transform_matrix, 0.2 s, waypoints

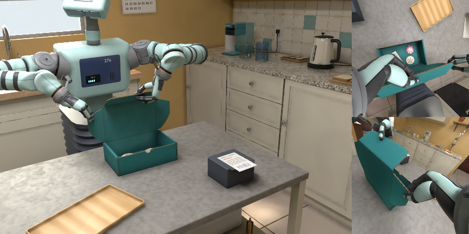R 403 -163 188, -13 46 -88, 95 31 3, 0, tips 13 33 105, 18 45 106, 3 42 104. L 449 16 250, -69 -62 -37, -47 0 88, 0, tips 14 -28 105, 16 -39 104, 4 -41 105. Base. Camera 1549 -487 605, -80 49 -34, 53 85 -3
right matrix: -0.286 0.950 -0.129 0.403 0.830 0.313 0.462 -0.163 0.478 0.025 -0.878 0.188; gripper: 0.000; thumb: 0.013 0.033 0.105; index: 0.018 0.045 0.106; middle: 0.003 0.042 0.104
left matrix: 0.542 -0.473 -0.695 0.449 -0.789 0.001 -0.615 0.016 0.291 0.881 -0.373 0.250; gripper: 0.000; thumb: 0.014 -0.028 0.105; index: 0.016 -0.039 0.104; middle: 0.004 -0.041 0.105
base: 0.000 0.000 0.000

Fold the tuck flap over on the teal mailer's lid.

right matrix: -0.287 0.949 -0.130 0.403 0.830 0.314 0.461 -0.164 0.479 0.024 -0.878 0.188; thumb: 0.014 0.049 0.098; index: 0.016 0.030 0.100; middle: 0.003 0.041 0.102
left matrix: 0.580 -0.328 -0.745 0.455 -0.790 -0.006 -0.613 0.017 0.196 0.945 -0.263 0.224; thumb: 0.016 -0.048 0.098; index: 0.017 -0.034 0.103; middle: 0.004 -0.037 0.103
